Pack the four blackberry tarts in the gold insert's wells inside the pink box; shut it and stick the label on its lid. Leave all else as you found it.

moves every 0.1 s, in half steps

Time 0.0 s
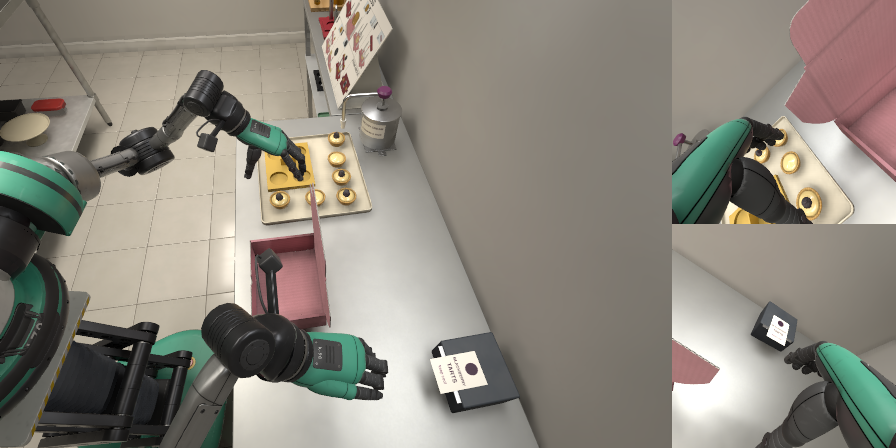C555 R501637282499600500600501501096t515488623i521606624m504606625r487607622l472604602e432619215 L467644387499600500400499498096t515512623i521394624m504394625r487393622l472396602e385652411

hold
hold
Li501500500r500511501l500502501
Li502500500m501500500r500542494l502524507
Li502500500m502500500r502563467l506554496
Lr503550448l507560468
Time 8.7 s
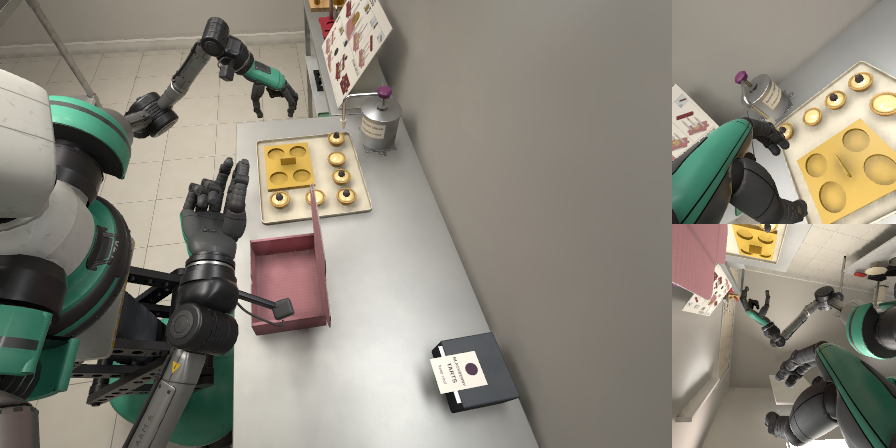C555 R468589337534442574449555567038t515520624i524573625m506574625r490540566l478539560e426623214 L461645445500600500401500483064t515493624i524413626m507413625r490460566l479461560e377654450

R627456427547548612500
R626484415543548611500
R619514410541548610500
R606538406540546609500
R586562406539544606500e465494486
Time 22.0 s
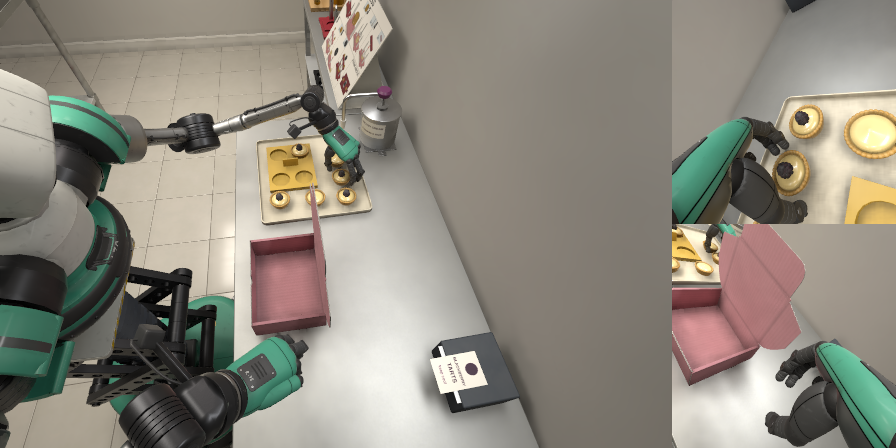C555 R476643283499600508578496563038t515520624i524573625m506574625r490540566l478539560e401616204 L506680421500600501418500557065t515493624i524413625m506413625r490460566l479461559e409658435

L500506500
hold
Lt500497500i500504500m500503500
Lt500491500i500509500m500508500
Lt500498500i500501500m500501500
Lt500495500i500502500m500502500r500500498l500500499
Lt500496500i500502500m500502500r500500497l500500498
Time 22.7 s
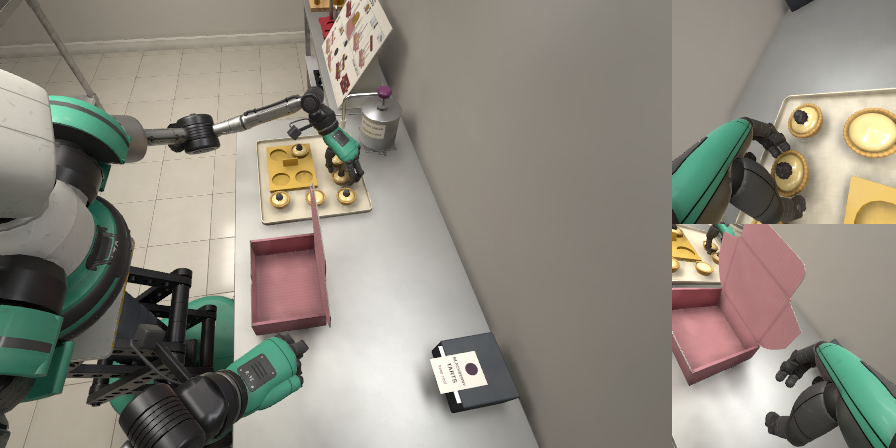C555 R476643283499600508578496563038t515520624i524573625m506574625r490540566l478539560e401616204 L506680421500600501418500557056t515488624i524418625m506417625r490460566l478461559e409658435

Lt500495500l501500497
Lt500501500i500504500m500504500r500500502l501500501
Lt500501500i500500501m500505500
Lt500499500m501500500
Lt500493500i500501500m500499500r500500499
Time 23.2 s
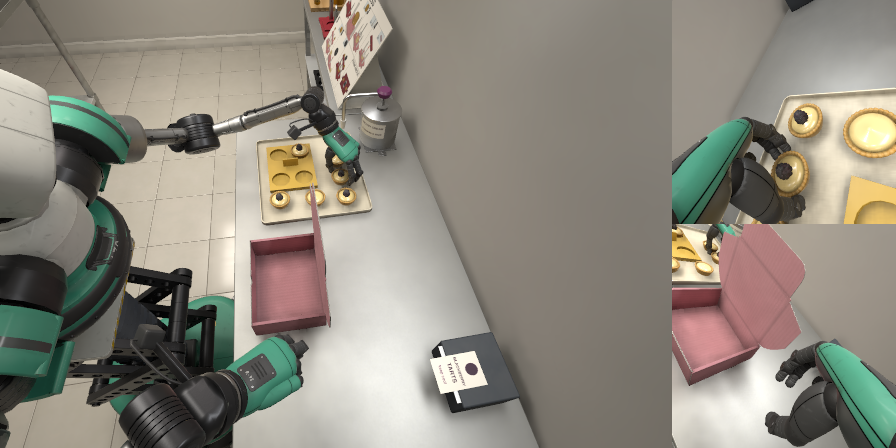C555 R476643283498600508578496563038t515520624i524573625m506574625r490540566l478539560e401616204 L506680421500600501418500557051t515487624i524420626m506422625r490460566l479461559e409658435

L500496500r500500497l500500498
L500474500t500495500i500503500m500502500
L498450499i500503500m500504500r500500497l500500497
L487436499i500504499m500504499r500499498l500499498
L473442501t500496499i500504499r500499498
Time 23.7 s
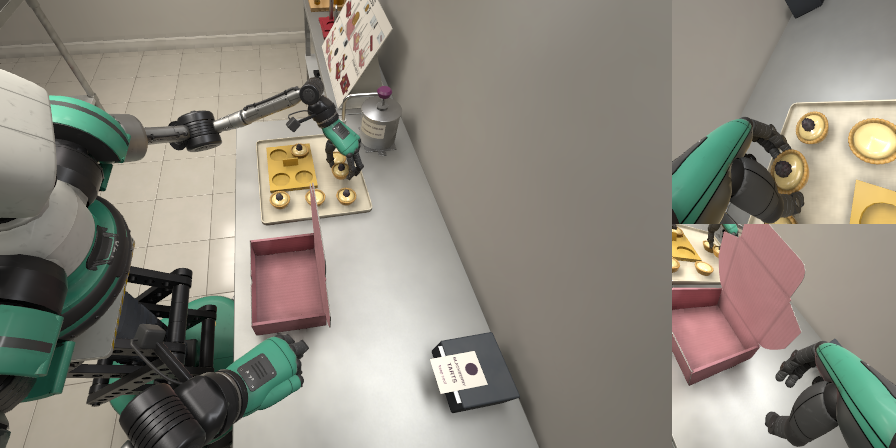C555 R476643283498600508578496563038t515520624i524573625m506574625r490540566l478539560e401616204 L506673421501600500418500557047t515484625i524422626m506422625r490460562l478460556e410655436

L448460502m500502500
L427478501r500499499l501500499
L410492500t501497500
L405498500i499503500m500502500
L419510499t501497500
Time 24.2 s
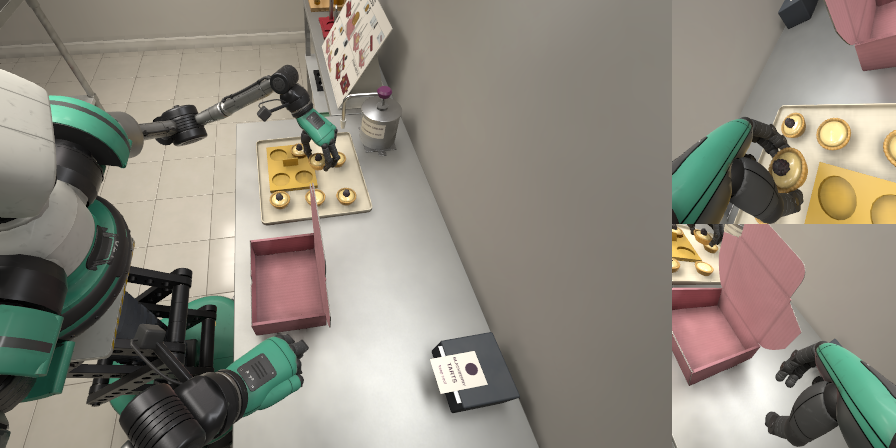C555 R476643283498600509578496563038t515520624i524573625m506574625r490540566l478539560e401616204 L488667422501600501418500557043t515481624i524423625m506424625r490459561l479460555e396657443

L441522499t500497500e440514510
L467534500t500496500
L485536500
L496526500499500502500i500503500m500502500
Lt500497500i500502500m500501500
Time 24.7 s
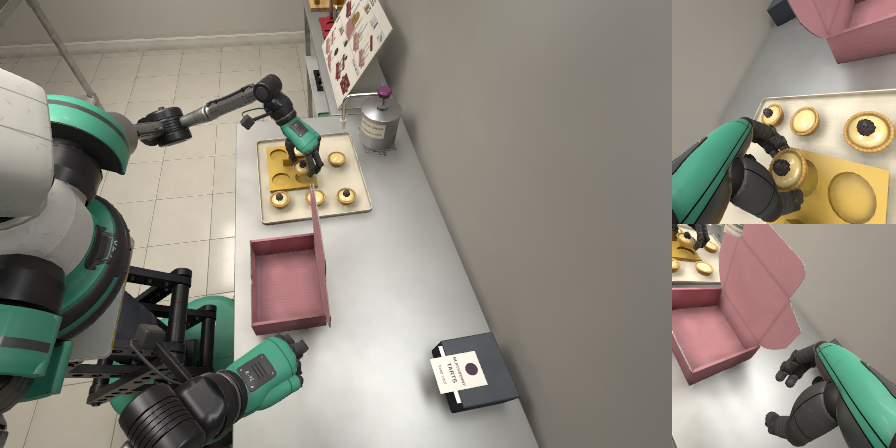C555 R476643283498600509578496563038t515520624i524573625m506574625r490540566l478539560e401616204 L480674422501600501418500557042t515481624i523424625m506425625r490459561l479460555e386660444

Lt500498500l500500501
Lr500500501
Lt499499500i500501500r500501502l500500502
L500508500l500501502
L499522502m500500499r500500502
L499530502t500499500r500500501
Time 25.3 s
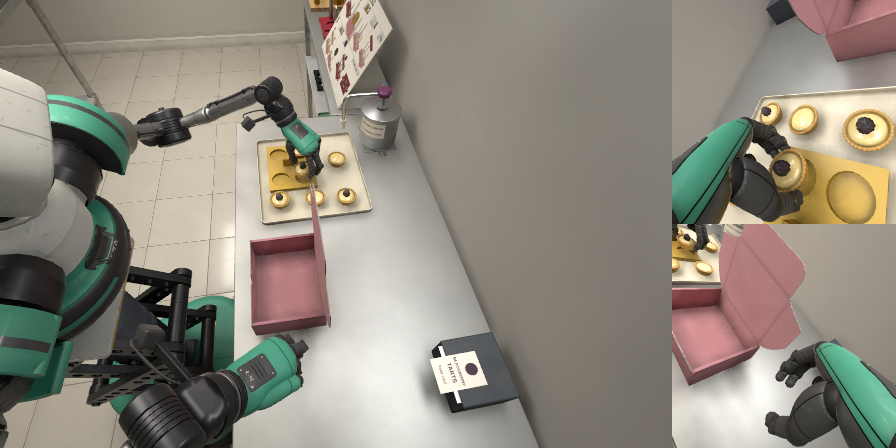C555 R476643283499600508578496563038t515520624i524573625m506574625r490540566l478539560e401616204 L480676422500600501418500557042t514482625i524424626m506425625r490459563l478461557e386661444

L499526502r500500501
L500518500m500500501
Lt500499500i500499500r500500499
L500504500t500501500m500499500r500500499
Lt500502500i500498500m500498500
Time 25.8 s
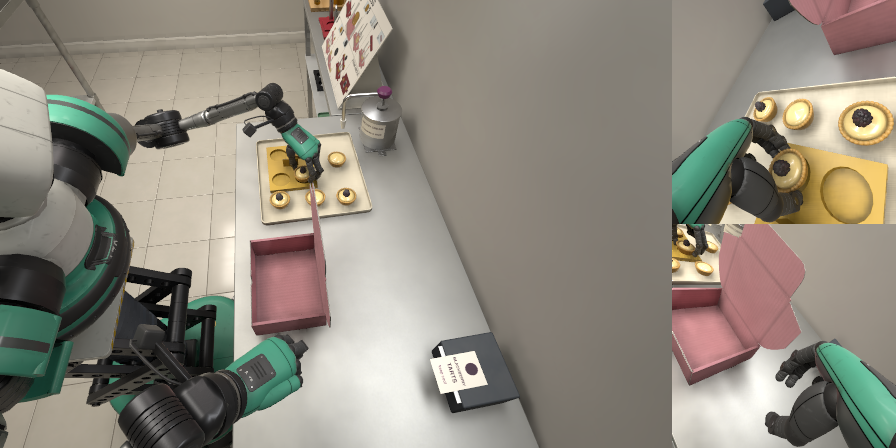C555 R476643283499600509578496563038t515520624i524573625m506574625r490540566l478539560e401616204 L480679422500600501418500557043t514482625i524423626m506424626r490459563l478461557e385662444

Lt500503500i500497500m500497500
Lt500504500i500497500m500497500
Lt500510500i500493500m500493500r500500501l500500501
Lt501511500r500500502
Lt501512500i500495500l501500502
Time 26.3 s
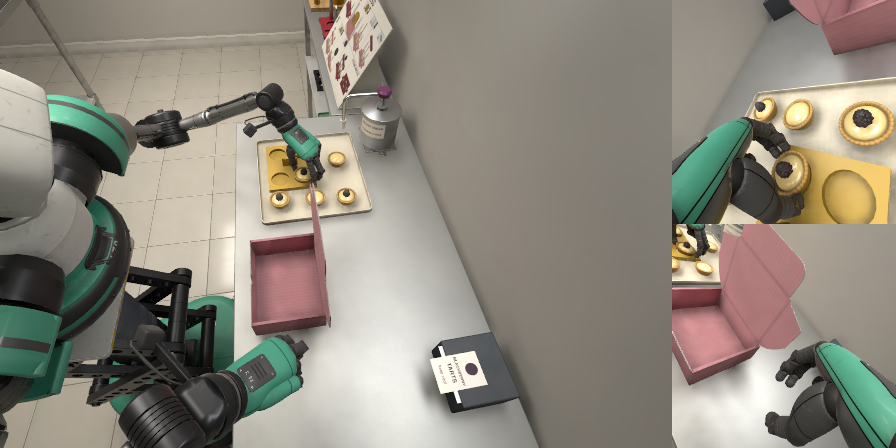C555 R476643283498600509578496563038t515520624i524573625m506574625r490540566l478539560e401616204 L480679422500600501418500557053t514486624i524417626m506418625r490460564l478461558e385662444

Li500498500r500500502
Lt501507500i500501500
Lt501505499
hold
Lt500502500
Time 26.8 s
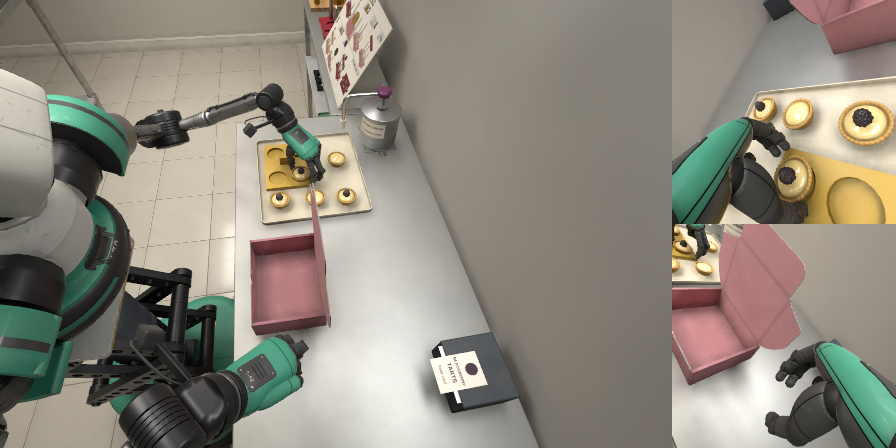C555 R476643283498600509578496563038t515520624i524573625m506574625r490540566l478539560e401616204 L480679422500600501418500557065t515495624i524415626m506416625r490460566l479461560e385662444

Lt500496501i500501500m500502500
Lt500493501i500502500r500500497l500500498
L500488500
L500466500r500500497l500500497
L506448496l500500499
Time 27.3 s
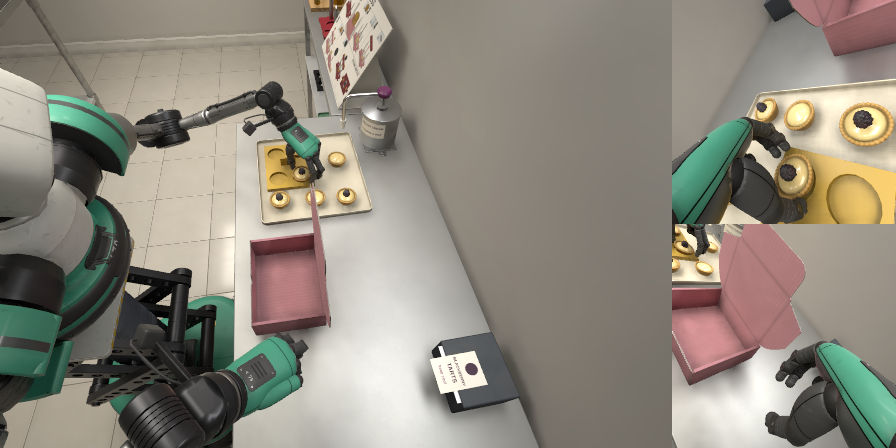C555 R476643283498600508578496563038t515520624i524573625m506574625r490540566l478539560e401616204 L480677422500600501418500557058t516490625i524417626m506418625r490460563l479461557e385661444

L513446491t499501500i500499500m500498500r500500501l500500501
L531460481t499503500i500497500m500496500r500500502
L552478469t500504500m500496500l500500502
L570492458r500500502
L583500450i500499500
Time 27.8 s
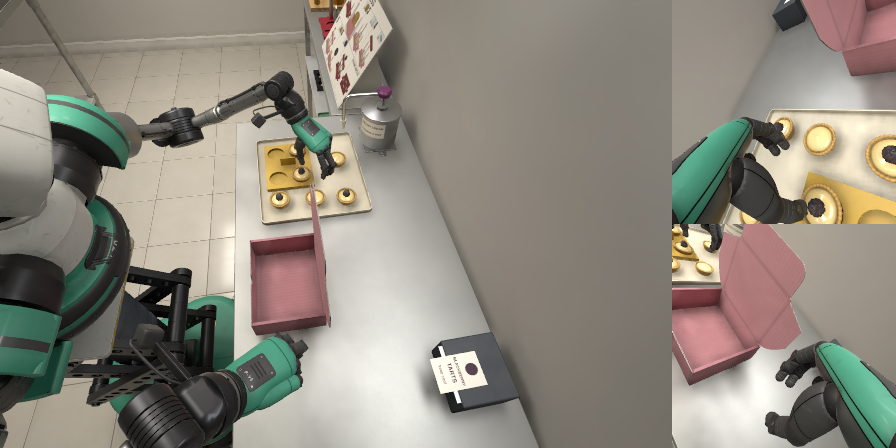C555 R476643283499600508578496563038t515520624i524573625m506574625r490540566l478539560e401616204 L487669417500600500418500557063t515493625i524414626m506414625r490460565l478461559e398658441

L586502448
L584502449
L571500456
L553500467
L533500480
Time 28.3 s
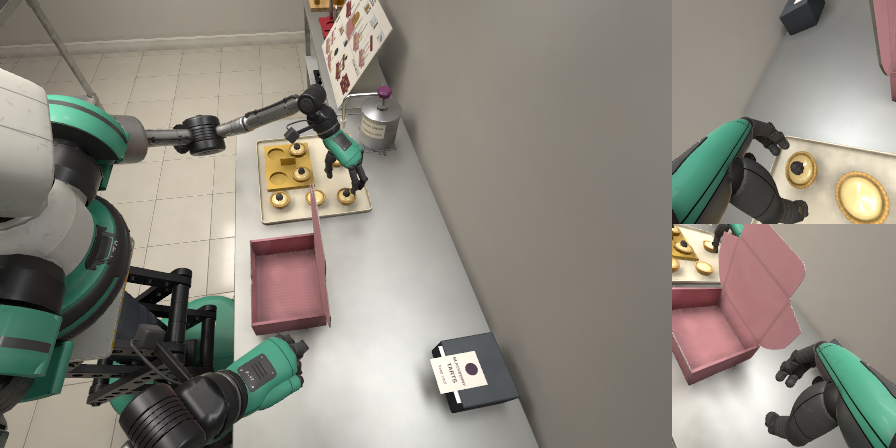C555 R476643283499600508578496563038t515520624i524573625m506574625r490540566l478539560e401616204 L508669405499600500418499557065t515493625i524414626m506413625r490460566l478461559e415656431

hold
hold
hold
hold
L500500500
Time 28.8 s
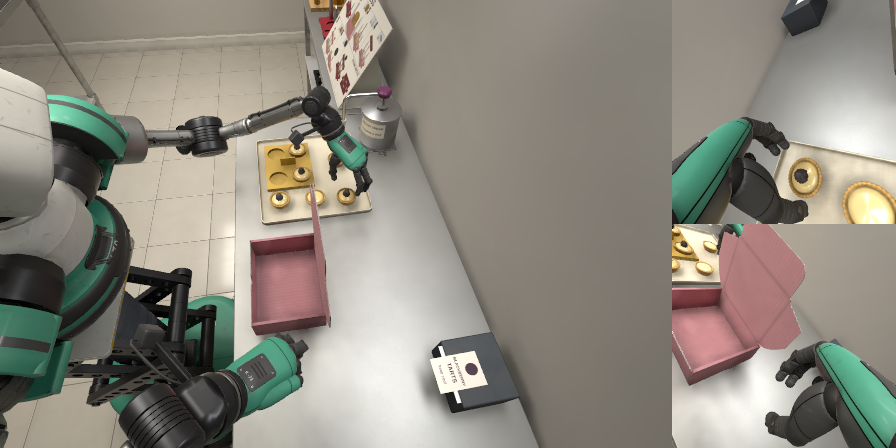C555 R476643283499600508578496563038t515520624i524573625m506574625r490540566l478539560e401616204 L509669403500600500418500557065t515493625i524414626m506413625r490460566l478461559e417656430

L500510500
L498526499
L498538499
L500540500
L500536500
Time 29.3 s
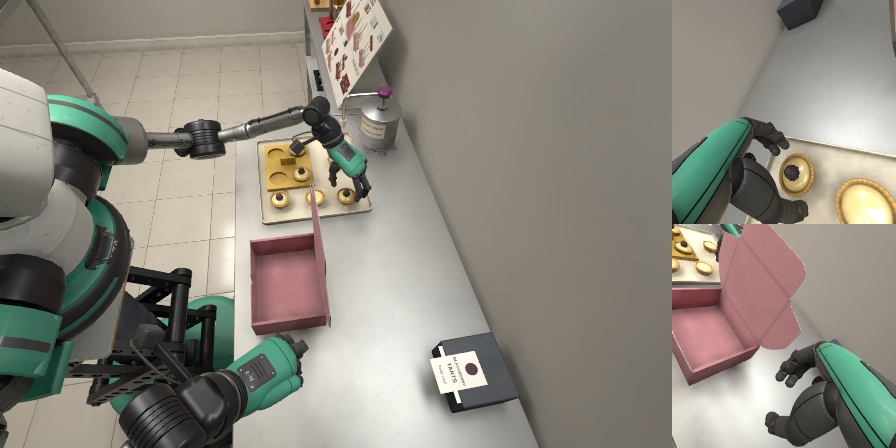C555 R476643283498600508578496563038t515520624i524573625m506574625r490540566l478539560e401616204 L509677403500600500418500557065t515493625i524414626m506413625r490460566l478461559e415658430

L500532500
L498522499
L498510499
L500502500
L500500500
Lt500496500i500505500m500506500
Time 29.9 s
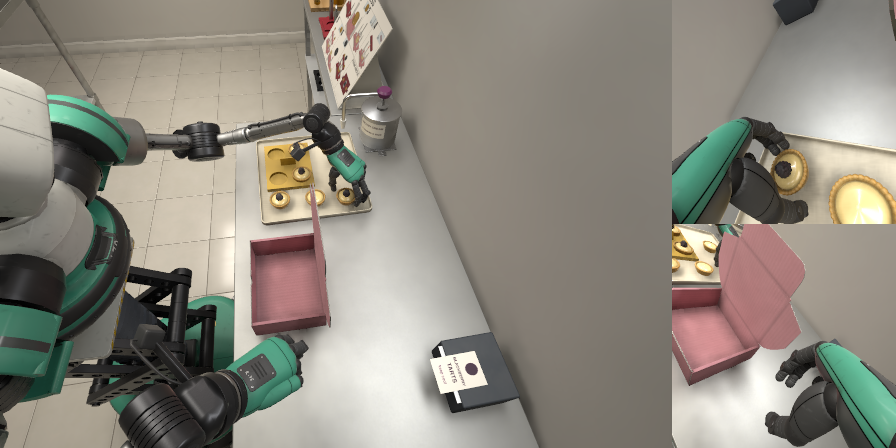C555 R476643283499600508578496563038t515520624i524573625m506574625r490540566l478539560e401616204 L509680403500600500418500557065t515493625i524414626m506414625r490460566l478461559e413660429

Lt500491500i500511500m500511500
Lt500490500m500507500
Lt500492500i500505500m500505500
Lt500500499i500501500m500501500
Lt500498499m500502499r500500498l501500499
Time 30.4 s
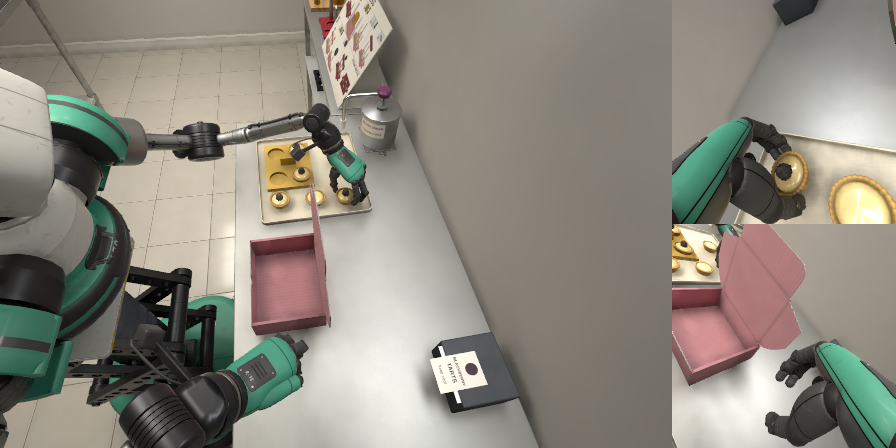C555 R476643283498600508578496563038t515520624i524573625m506574625r490540566l478539560e401616204 L509680403500600500418500557050t515487625i524422626m506422626r490460566l478461559e413660429

L500484500t500497499i500503499m500504499r500500497l501500498
L500458500t500495500l501500497
L493438506i500503500r500500497
L482434514r500499498l500499498
L462450529
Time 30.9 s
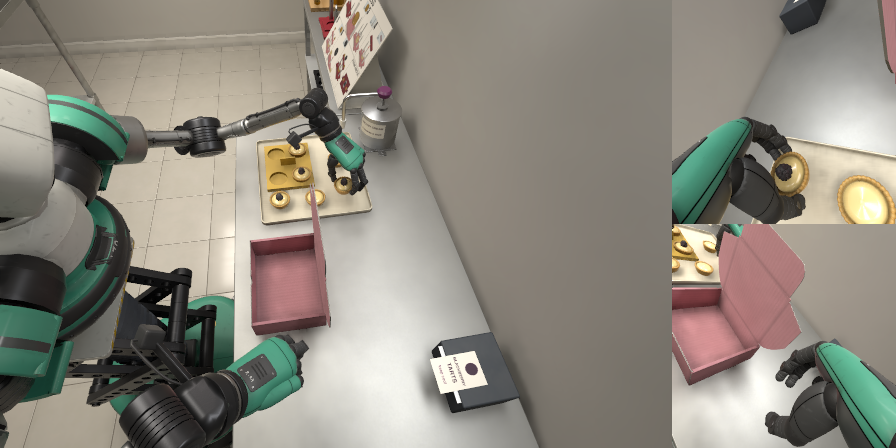C555 R476643283498600509578496563038t515520624i524573625m506574625r490540566l478539560e401616204 L507669405500600500418500557048t515487624i524423626m506424625r491459561l479460555e415657431

L441470545
L424490559
L416498567
L412500569
L412502569
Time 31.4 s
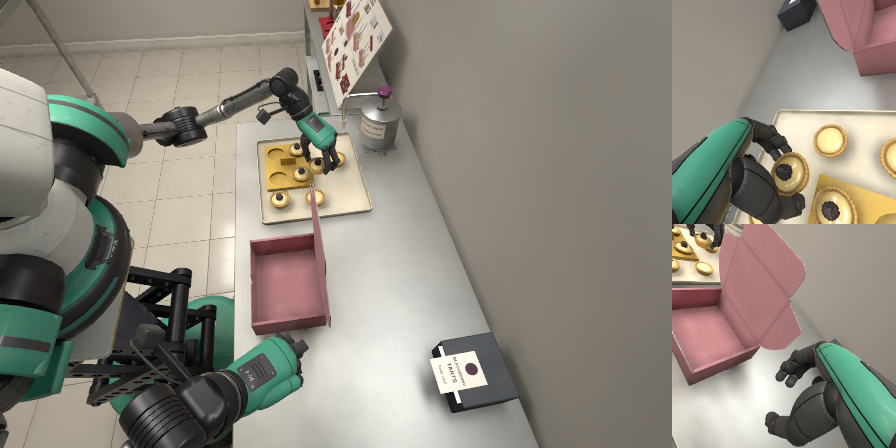C555 R476643283498600509578496563038t515520624i524573625m506574625r490540566l478539560e401616204 L488667420501600501418500557047t515486624i524424626m506424625r491459561l479460555e399657442

L412500569
L412500569t500495500i499503500m500503500r499500499
L412500569e413496521
L412502569e420502511
L421506560
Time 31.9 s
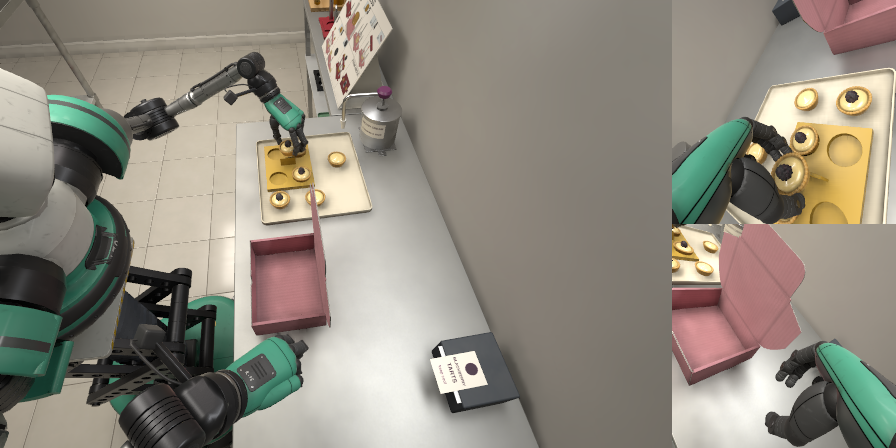C555 R476643283498600509578496563038t515520624i524573625m506574625r490540566l478539560e401616204 L467667437501600501418501557046t515486625i523425626m506425625r490459561l479460555e377657449

L437516550
L457526535
L475536519
L490532507
L497518501
